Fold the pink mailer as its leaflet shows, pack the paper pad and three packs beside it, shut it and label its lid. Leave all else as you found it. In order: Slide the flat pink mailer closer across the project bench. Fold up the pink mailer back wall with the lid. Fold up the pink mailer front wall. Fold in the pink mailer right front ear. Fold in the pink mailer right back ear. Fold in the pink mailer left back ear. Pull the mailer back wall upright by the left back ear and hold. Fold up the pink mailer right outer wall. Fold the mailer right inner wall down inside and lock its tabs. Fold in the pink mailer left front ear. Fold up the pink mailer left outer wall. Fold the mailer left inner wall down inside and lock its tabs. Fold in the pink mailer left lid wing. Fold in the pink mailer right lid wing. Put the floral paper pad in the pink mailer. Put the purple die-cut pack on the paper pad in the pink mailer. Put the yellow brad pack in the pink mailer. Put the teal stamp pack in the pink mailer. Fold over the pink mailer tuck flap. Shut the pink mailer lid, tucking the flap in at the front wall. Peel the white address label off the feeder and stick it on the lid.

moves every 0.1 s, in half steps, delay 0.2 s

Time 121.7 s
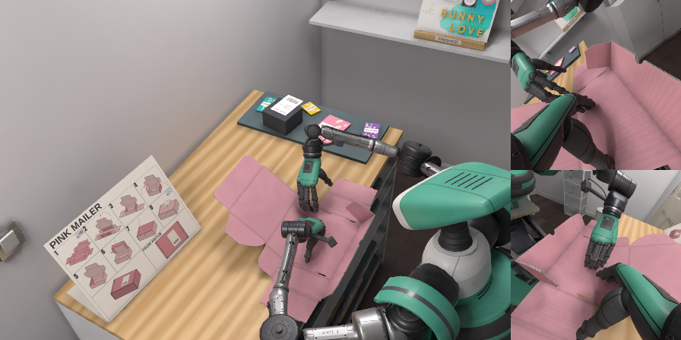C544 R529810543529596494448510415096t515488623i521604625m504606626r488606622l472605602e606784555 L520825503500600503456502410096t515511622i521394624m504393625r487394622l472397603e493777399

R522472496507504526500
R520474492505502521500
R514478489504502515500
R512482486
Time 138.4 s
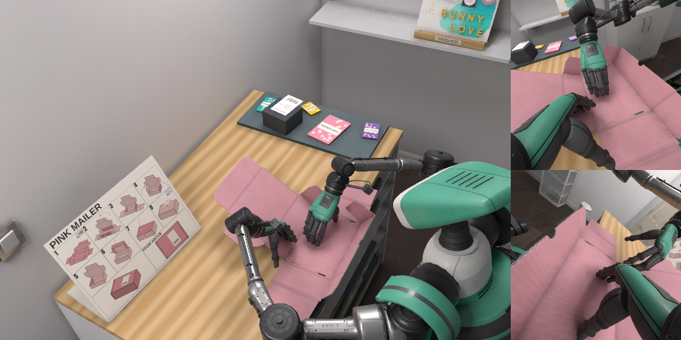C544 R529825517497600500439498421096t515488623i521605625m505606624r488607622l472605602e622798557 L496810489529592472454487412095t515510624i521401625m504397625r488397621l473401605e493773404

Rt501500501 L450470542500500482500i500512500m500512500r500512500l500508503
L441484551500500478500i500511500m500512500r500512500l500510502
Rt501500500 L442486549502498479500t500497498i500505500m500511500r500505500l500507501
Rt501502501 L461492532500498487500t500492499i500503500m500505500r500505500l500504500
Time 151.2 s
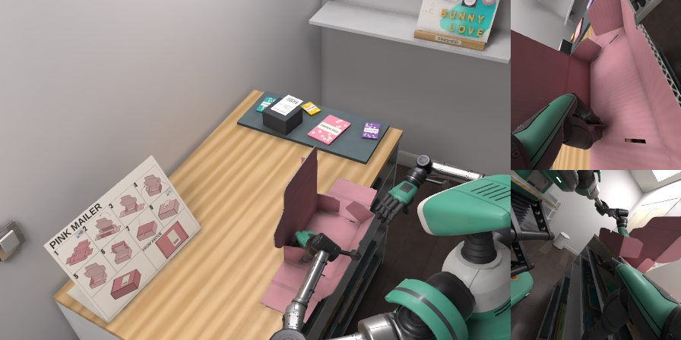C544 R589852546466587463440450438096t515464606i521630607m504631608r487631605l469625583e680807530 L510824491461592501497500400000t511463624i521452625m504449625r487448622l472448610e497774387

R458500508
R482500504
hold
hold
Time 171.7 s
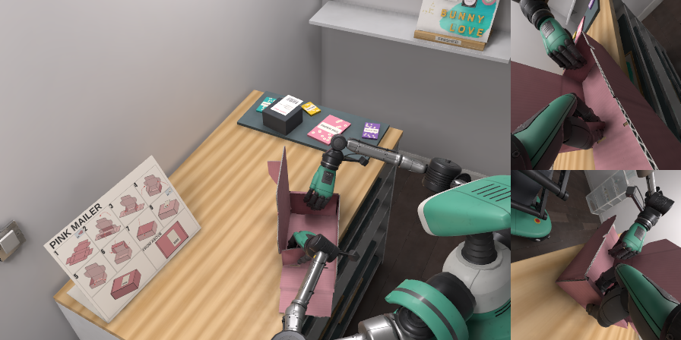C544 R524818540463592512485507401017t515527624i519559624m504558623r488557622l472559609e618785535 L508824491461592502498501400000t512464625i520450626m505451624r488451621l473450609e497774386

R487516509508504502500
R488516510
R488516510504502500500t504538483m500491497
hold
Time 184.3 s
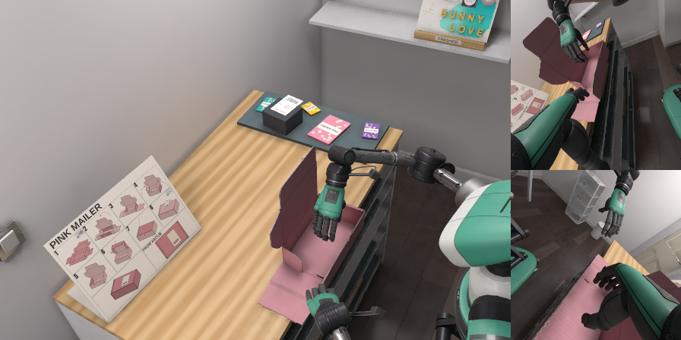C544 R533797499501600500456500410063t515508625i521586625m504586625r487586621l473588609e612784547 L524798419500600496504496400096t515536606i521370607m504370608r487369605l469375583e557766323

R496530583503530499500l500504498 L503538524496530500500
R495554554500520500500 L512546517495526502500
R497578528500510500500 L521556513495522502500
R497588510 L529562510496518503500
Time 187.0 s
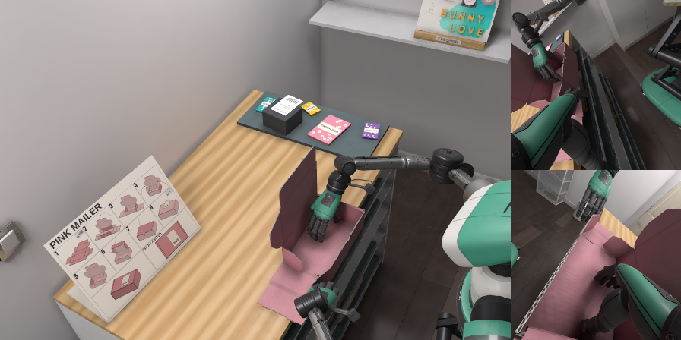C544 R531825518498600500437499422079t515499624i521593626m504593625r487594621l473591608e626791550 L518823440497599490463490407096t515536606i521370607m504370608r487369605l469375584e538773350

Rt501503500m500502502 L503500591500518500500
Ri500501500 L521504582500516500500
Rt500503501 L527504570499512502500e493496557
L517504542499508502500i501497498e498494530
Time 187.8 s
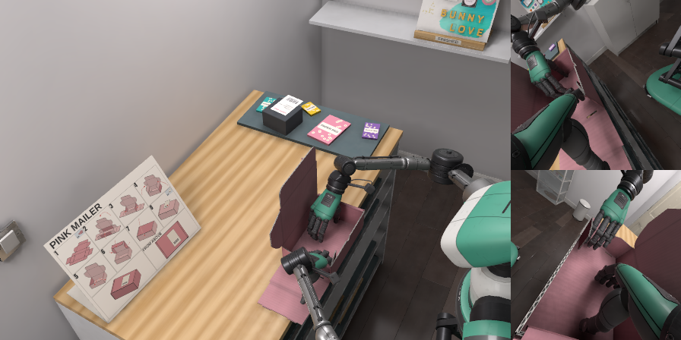C544 R531825518498600501437500422079t515500624i521594625m504593625r487594621l473591608e626791550 L518823464495599491449489415096t515536606i520369607m504370608r487369605l469375583e533773370

L457492416501482498500i501500500e516496423
Rm499502503 L465490427508484497500i500501500
L479496436515486492500
Rt500503501 L490498444523490489500
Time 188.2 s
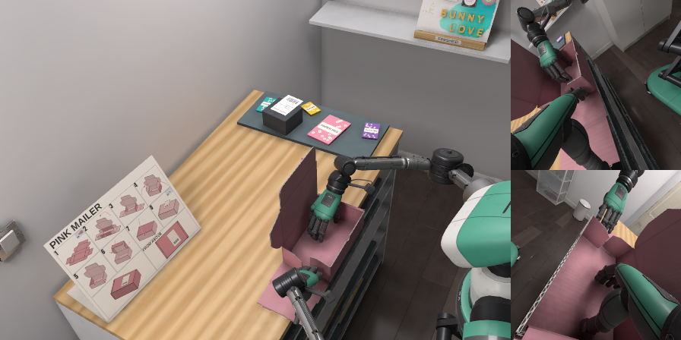C544 R531825518498600500437499422079t515500624i521594625m504593625r487594621l473591608e626791550 L510821446496600492461491408096t515536606i521370606m504370608r487369605l469375583e536773353

L506508449530496489500
L525522454534500486500
L540536455532502485500
L553546457531502487500e558524429
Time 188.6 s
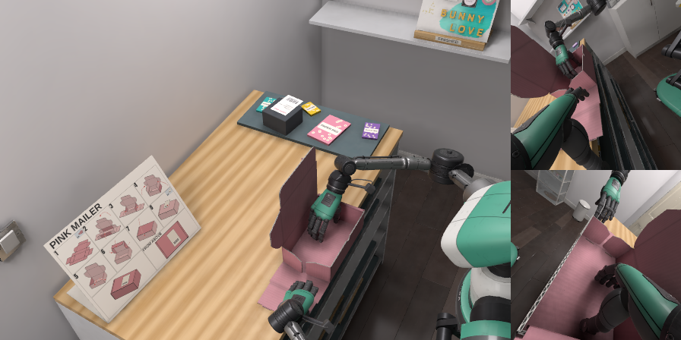C544 R531825518498600500437499422079t515500625i521594625m504593626r487594621l473591608e626791550 L510821434503599512466512407096t515536606i521370606m504370608r487369605l469375583e545779337

Rm499503502 L557546462530504489500e555516440
Rt500504500 L538530479518504491500
hold
R500536504 L496504504
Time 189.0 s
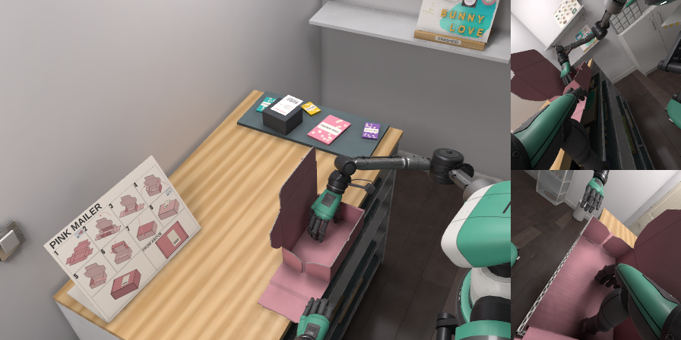C544 R531824518498600500437499422079t515500625i521594625m504593626r487594621l473591608e626791550 L523829426512593534466536413096t515536606i521370606m504370608r487369605l469375583e555783324

hold
hold
hold
L496504504
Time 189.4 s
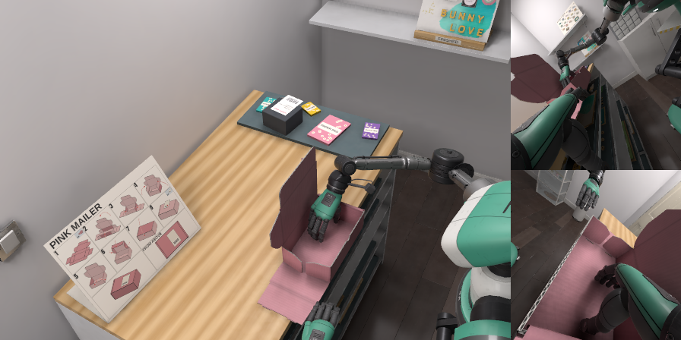C544 R531825518498600500437499422079t515500624i521594625m504593626r487594621l473591608e626791550 L523830426513593535466537414096t515536606i521370606m504370608r487369605l469375583e555783325

Rt501504501m500503502 L496506504
Rm500503502
Rm500503501
Rm499503501
hold
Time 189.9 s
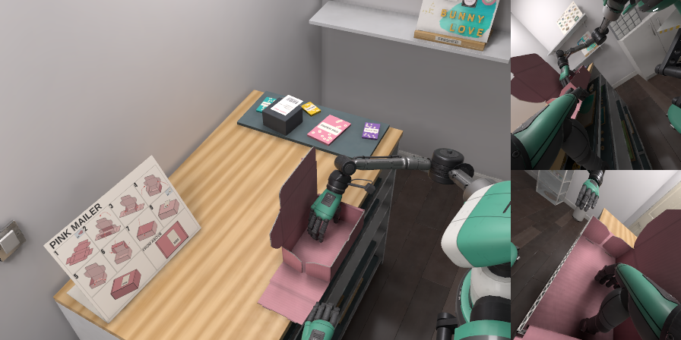C544 R531825518498600500437499422078t515500625i521594625m504593626r487594621l473592608e626791550 L523830426513593535466537413096t515536606i521370606m504370608r487369605l469375583e555783325

L501524507504498497500
R501538503 L510566512512494495500
R501540503 L516596517516490495500
L518602518516490495500
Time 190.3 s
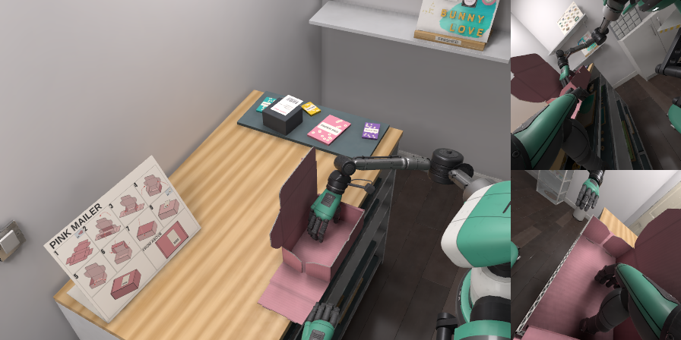C544 R531825518499600501437500422078t515500625i521594625m504594625r487594621l473592608e626791550 L524834427514592537468540414096t515536606i521370606m504370608r487369605l469375583e556786325

Rt500504500 L504580527513490496500e496538516
L477544540506492496500
L460516549501492498500
L451502552500492500500
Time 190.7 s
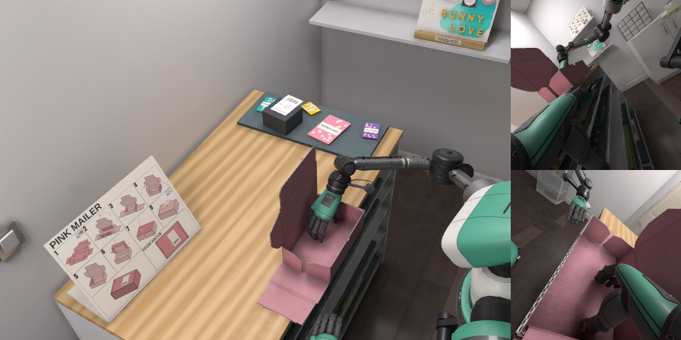C544 R531825518498600501437500422079t515500624i521594625m504593625r487594621l473592608e626791550 L527852431514587548475550417096t515536606i521370606m504370608r487369605l469375583e555794328

Rm499503503 L460498543500494500500
L479500523
hold
hold
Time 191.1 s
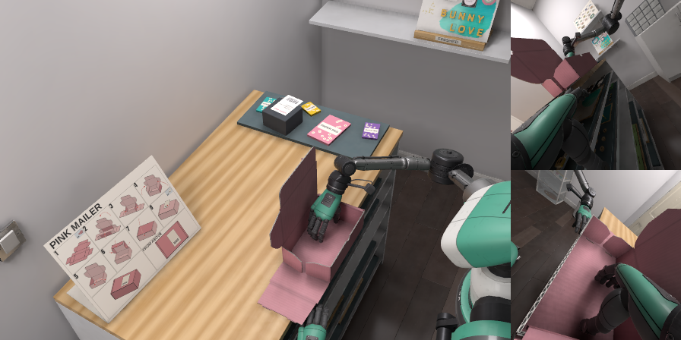C544 R531825518498600501437499422079t515500624i521594625m504593625r487594621l473592608e626791550 L519852441513586549479550416096t515536606i521370606m504370608r487369605l469375583e551797335

hold
Rt501505501
L492492503502502505500
L483472503508508515500
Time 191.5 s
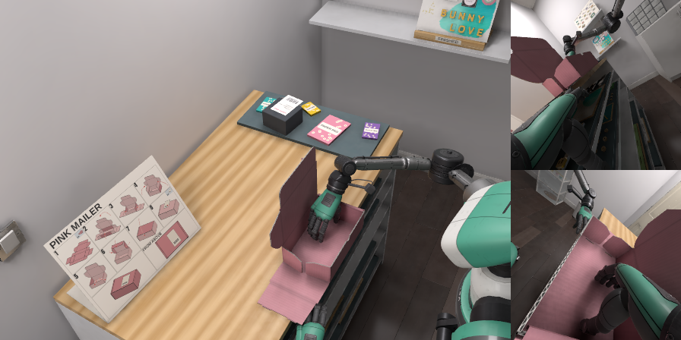C544 R531825518498600500437499422079t515500624i521594625m504593625r487594621l473592608e626791550 L519852441512586549479550416096t515536606i521370606m504370608r487369605l469375583e551797335

L477458506512512520500
L473454509512514520500
L470454511511514514500t500499501i500500501r500503502l501503503
L463456515505514507500t500496503i500502502m500501500
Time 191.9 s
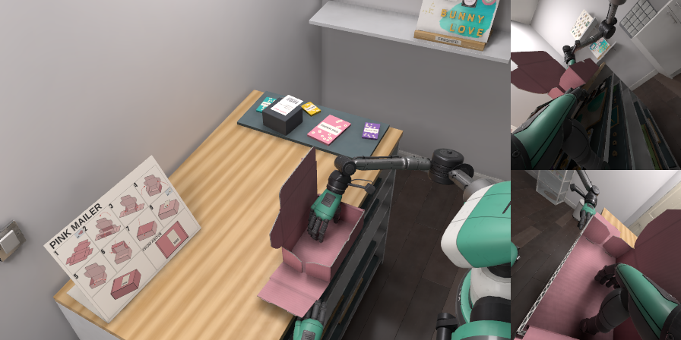C544 R531825518498600501437499422079t515500624i521594625m504593625r487594621l473592608e626791550 L515844442505584555466553422096t515536606i521370606m504371609r487370605l469375583e550796335

L466460519501510498500t500492505i500505503m499501500
L477464520496506491500t500489507i500507504m498503501r500501501
L489466521492502489500t500494505i500504503m499501501r500503503l501502503
L497468523492498489500t500495504i500503502m499501501r500503503
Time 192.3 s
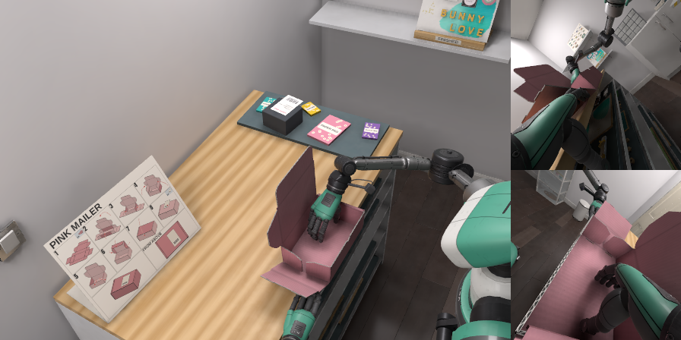C544 R531825518498600500437499422079t515500624i521594625m504593625r487594621l473592608e626791550 L509835444509583556459554426096t515529611i521375610m505374610r487373607l470378586e546795341

L500468522493494487500m499500501r500504503l501503504
Rm499504502 L502468523493492487500t500495503i500503502m499501501r500503503l501503503
L503468526492492489500t500495503i500503502m499501501r500503502
Rt500506501 L504468531494490490500t500495503i500503503m500501501r500502502l500502502
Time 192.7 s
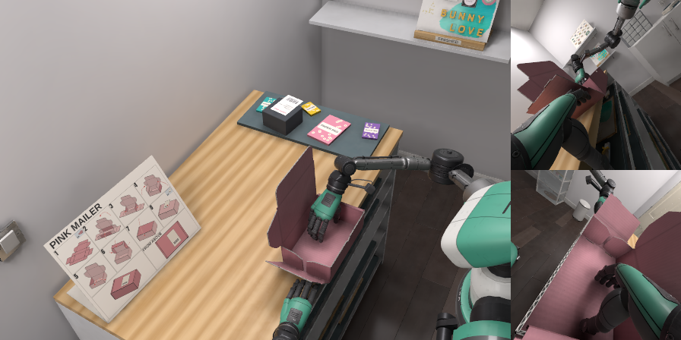C544 R531825518498600500437499422079t515500624i521594625m504593625r487594621l473592608e626791550 L510827448514585551466553422096t515523616i521379612m504377612r487377611l471381591e544792343

L501468534497492492500t500499501m500500501r500502502
L496470534498496495500t500496502i500503503m500501502r500503502l500502502
L491470536499502497500t500498501i500503502m500501502r500504502l500503503
Rt501505501 L488472537501506498500t500494502i500503502m500503503r500504502l500503503
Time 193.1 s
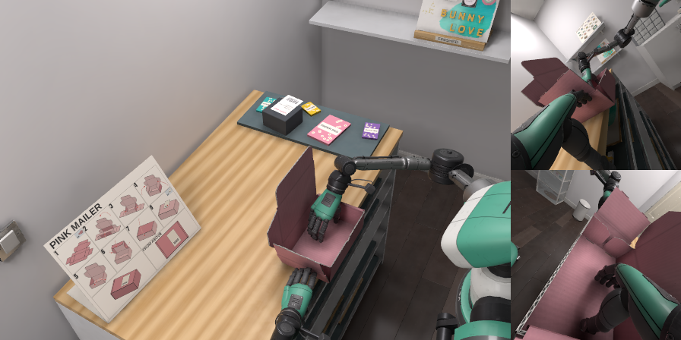C544 R531825518498600501437499422079t515500625i521594625m504594625r487594621l473592608e626791550 L511819455516585549473552419096t515517619i521384617m504380615r488380614l472384593e542789345

Rm500504502 L489470535501506498500t501493502i500503502m500504502r500503502l500503503e483484534
L494464530498506499500t501494502i500503502m500504502r500503502l500503502
L497458528496508500500t500495501i500502501m500503502r500503502l500503502
L502460528495508502500t500496501i500501501m500503502r500503502l500502502
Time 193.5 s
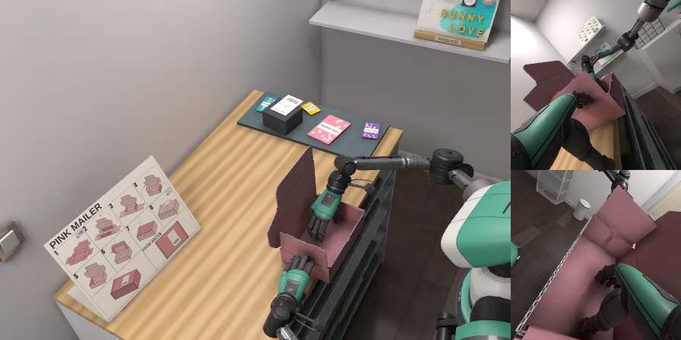C544 R531825518498600501437500422078t515500625i521594625m504593625r487594621l473592608e626791550 L510812461518585549470552420096t515511621i521390620m504384617r488384616l472388596e538786352

L503468529495506502500t500499500r500503502l500502502
L506482532495506502500t500497501i500501501m500502502r500503502l500503502
Rt500505500m499504502 L509494536497506501500t500496501i500501501m500503502r500503502l500503502
L511498537497508501500t500495501i500501501m500503502r500503502l500503502
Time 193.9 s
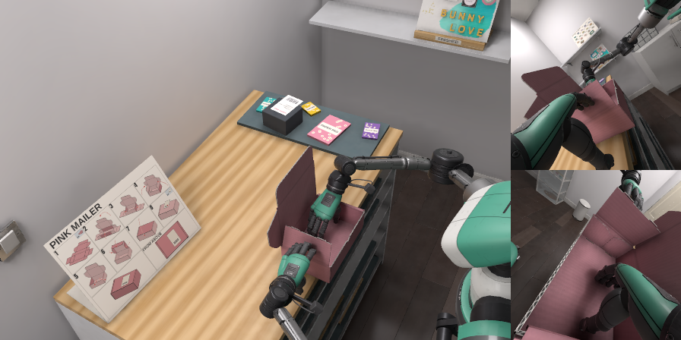C544 R531825518498600501437500422078t515500625i521594625m504593625r487594621l473592608e626791550 L512805466520587545465549420096t515507622i521394622m504388620r488388619l472391599e536782358

L507500530495506502500t500496501i500501501m500502501r500503501
L502504519t500491504i500506504m500507504r500503502l500503502
Lt500492503r500502501
Lt500494502
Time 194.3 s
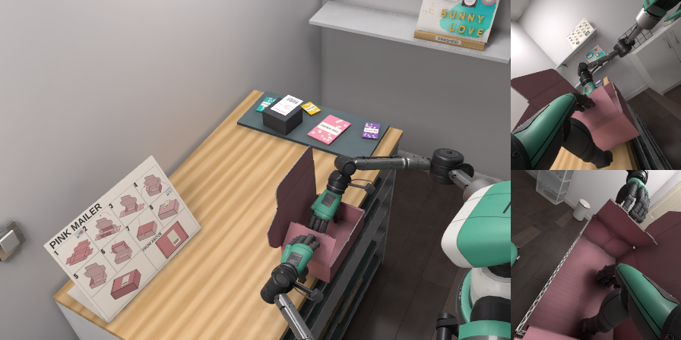C544 R531825518498600501437499422079t515500624i521594625m504594625r487594621l473592608e626791550 L514803471520588542461547421090t515501625i521398625m504393623r488392621l472394601e535781363

Lt500512498i501497499r500504500l500503502
Lt500517497i501493498m500498501r499500500l500500501
Lt500514497r500499500
Lr500498500
